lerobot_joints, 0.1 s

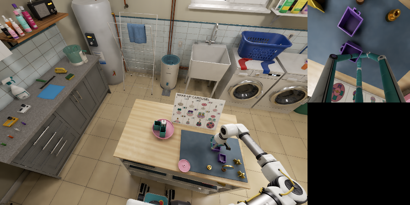R joints 76 65 -91 84 -95 76 111, 522 -395 52, 0 0 -100, 2 100 0, 0, tips 0 -5 198, 3 4 198, -3 4 199. Torso joints 452. Base. Camera 54 3 1112, 61 12 -78, 19 -98 -1
{"j1.pos": 76.5, "j2.pos": 65.0, "j3.pos": -91.0, "j4.pos": 84.0, "j5.pos": -94.7, "j6.pos": 76.0, "j7.pos": 110.7, "grip.pos": 0, "thumb_x.pos": 0.0, "thumb_y.pos": -5.3, "thumb_z.pos": 197.6, "index_x.pos": 3.4, "index_y.pos": 3.8, "index_z.pos": 198.2, "middle_x.pos": -3.0, "middle_y.pos": 3.9, "middle_z.pos": 198.6, "t1.pos": 452.3, "forward.pos": 0.0, "left.pos": 0.0, "turn_left.pos": 0.0}

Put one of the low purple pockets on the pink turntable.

{"j1.pos": 79.1, "j2.pos": 64.1, "j3.pos": -90.1, "j4.pos": 85.9, "j5.pos": -94.9, "j6.pos": 79.7, "j7.pos": 104.4, "grip.pos": 44, "thumb_x.pos": 0.0, "thumb_y.pos": 34.4, "thumb_z.pos": 176.0, "index_x.pos": -43.6, "index_y.pos": -25.1, "index_z.pos": 163.3, "middle_x.pos": 44.2, "middle_y.pos": -25.6, "middle_z.pos": 162.7, "t1.pos": 452.4, "forward.pos": 0.0, "left.pos": 0.0, "turn_left.pos": 0.0}
